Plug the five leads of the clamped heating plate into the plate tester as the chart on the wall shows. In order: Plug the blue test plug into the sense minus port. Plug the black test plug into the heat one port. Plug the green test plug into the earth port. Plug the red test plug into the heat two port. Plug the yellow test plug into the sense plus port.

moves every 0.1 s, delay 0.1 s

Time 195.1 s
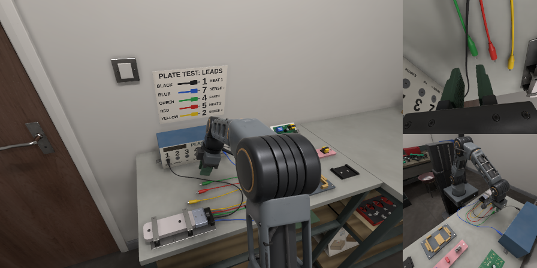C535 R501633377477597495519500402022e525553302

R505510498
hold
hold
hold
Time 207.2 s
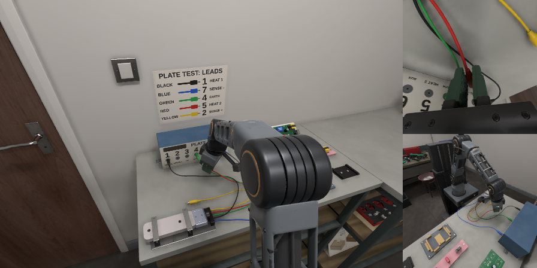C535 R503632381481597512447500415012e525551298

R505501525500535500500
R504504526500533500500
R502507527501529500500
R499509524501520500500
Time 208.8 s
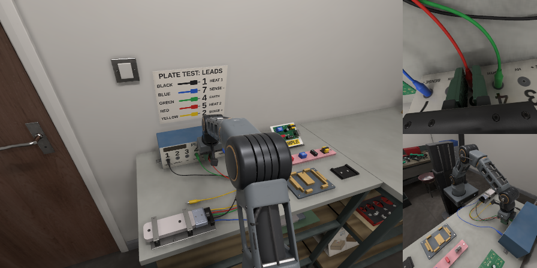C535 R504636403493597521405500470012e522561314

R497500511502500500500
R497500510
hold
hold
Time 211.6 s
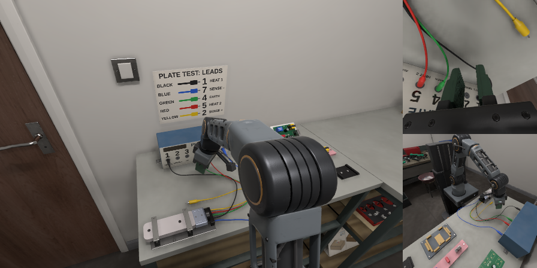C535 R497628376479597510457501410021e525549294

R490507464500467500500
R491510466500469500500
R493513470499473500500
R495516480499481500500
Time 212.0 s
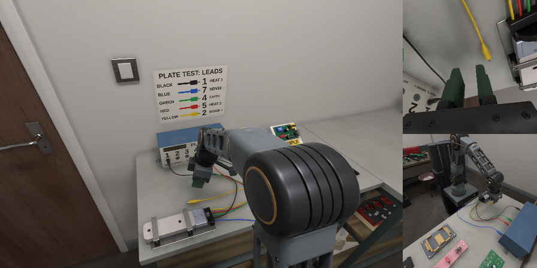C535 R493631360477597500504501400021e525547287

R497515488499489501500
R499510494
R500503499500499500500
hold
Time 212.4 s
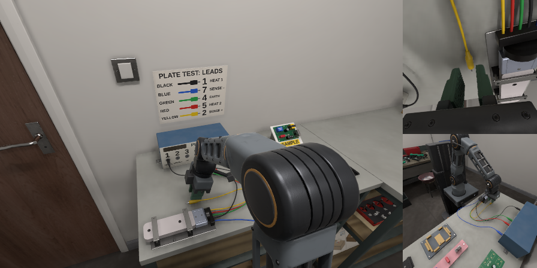C535 R491637354477597495523500403021e524547287

hold
R500507500
R500514500500501500500
R499519500
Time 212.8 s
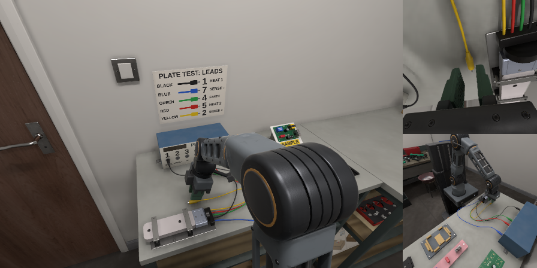C535 R491638354478597495523500403021e524547287

R500520500500501500500
R500515500
R500509500
R500504500
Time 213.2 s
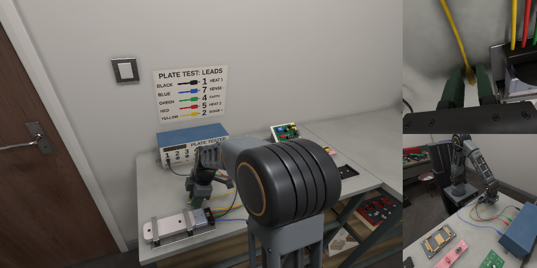C535 R491646354478597495522500402021e523548291

hold
R500501500500500500478
hold
hold
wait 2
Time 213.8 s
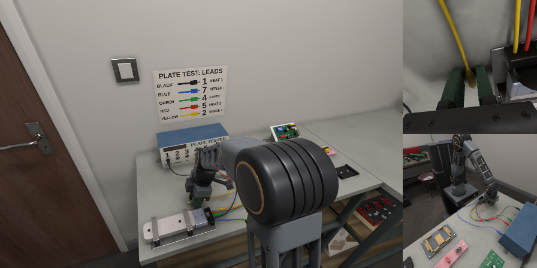C535 R491647354478597495522500402021e523549292

hold
hold
hold
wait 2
R499489501499503500500
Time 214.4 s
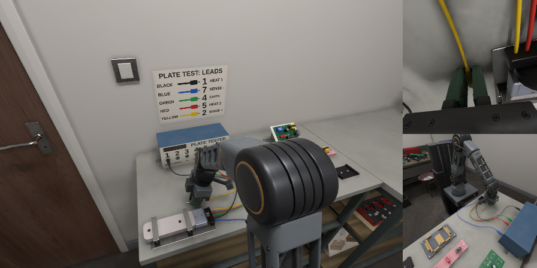C535 R491647355478597495522501402012e523549292

R498477504499507500500
R495471511500515500500
R492475517500523500500
R489480521500529500500
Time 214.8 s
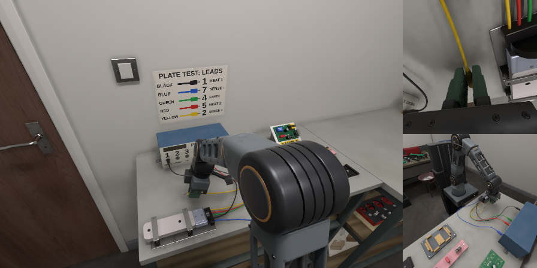C535 R489638358477597498506500400012e523548289

R488486523500532500500
R488492524501534500500
R489496523501534500500
R489498524500534500500
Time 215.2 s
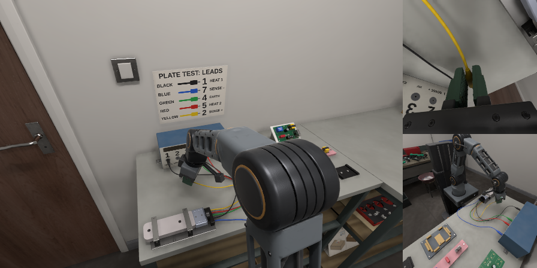C535 R485632367479597509459500409012e522548290

R489499524500533500500
R488501526500534499500
R488502527501533499500
R488504529501531500500
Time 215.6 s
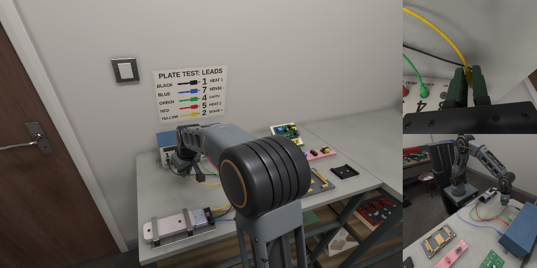C535 R480632378486597518421500439012e518551296

R489506528501527501500
R491509524500518500500
R493509518500510500500
R497505510
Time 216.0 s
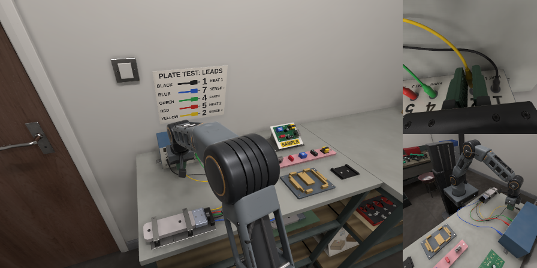C535 R475635389493597521405500468012e513557305

hold
R500500500
hold
hold
hold
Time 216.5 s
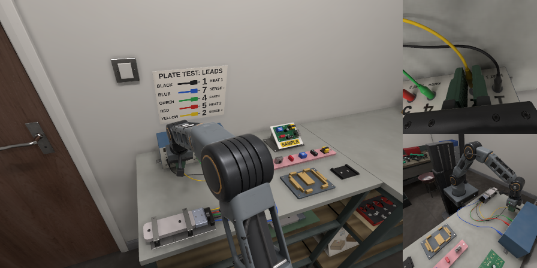C535 R475636391493597522405500470012e512558308

R500500503
R499500505499500500500
R498500507
R498500508
R498500508
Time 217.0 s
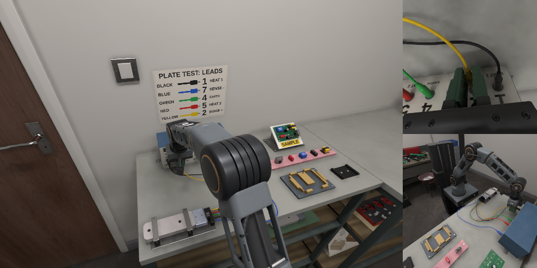C535 R474636392493598521405500470012e511560309

R497500509501500500500
R497500511
R497500511502500500500
R497500510
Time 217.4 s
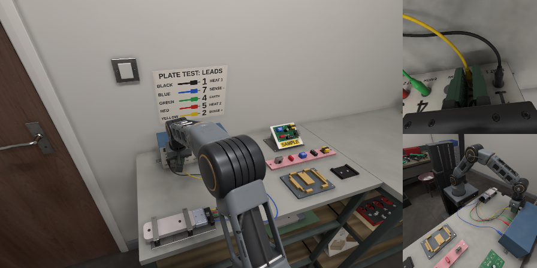C535 R473636395494598521405500470012e510562312

hold
hold
R499500502501500501500
R500500499
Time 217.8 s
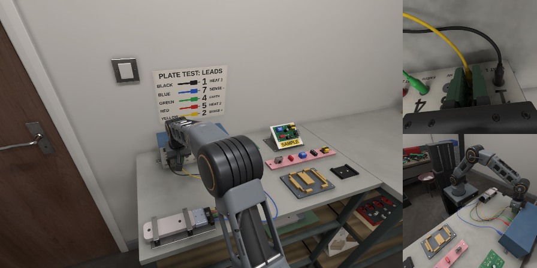C535 R473636397494598521405500470012e510563313

R501499498500500500500
hold
hold
R501499499500500500510
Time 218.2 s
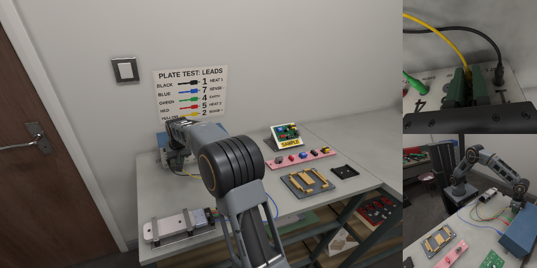C535 R473636396493597521405500470012e510562312

hold
hold
hold
hold
R500500499
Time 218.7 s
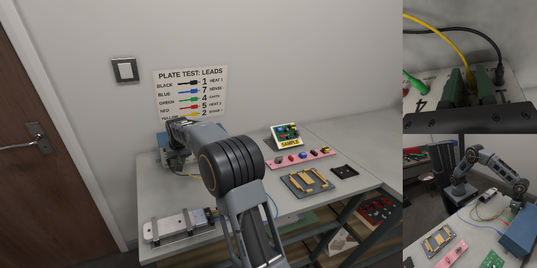C535 R473636396493597521405500470022e510562312

hold
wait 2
R502490496
R505480491500500500538
R511473484
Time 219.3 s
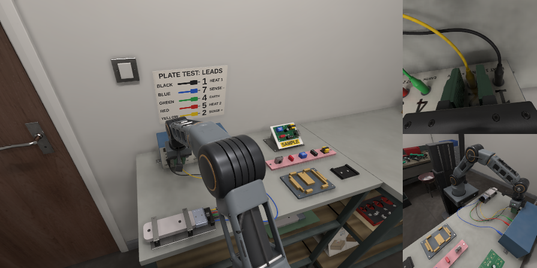C535 R474635395493598521405500470022e511561311

R516471478
R522470472
R525473469
R526477469
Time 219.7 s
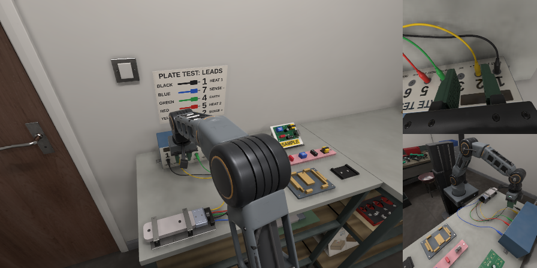C535 R480623386493597522405500470040e516553300

R524482471
R520487477
R514492484
R507496493
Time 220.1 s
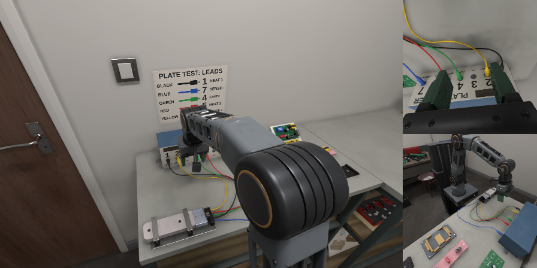C535 R490614374493597522405500470060e523547287

hold
hold
hold
hold
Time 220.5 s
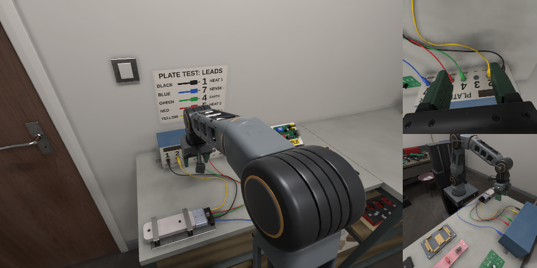C535 R492613372493597521405500470060e524546284

hold
hold
hold
hold
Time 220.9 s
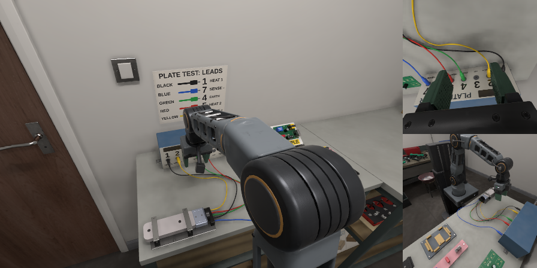C535 R492613372493597521405500470060e524546284

hold
hold
hold
hold
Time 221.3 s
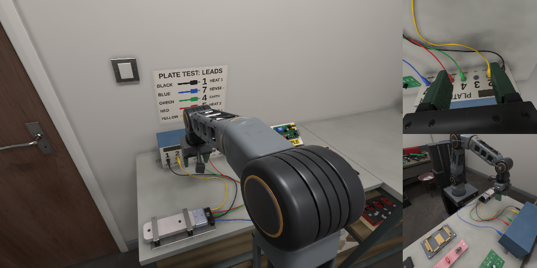C535 R492613372493597521405500470060e524546284

done
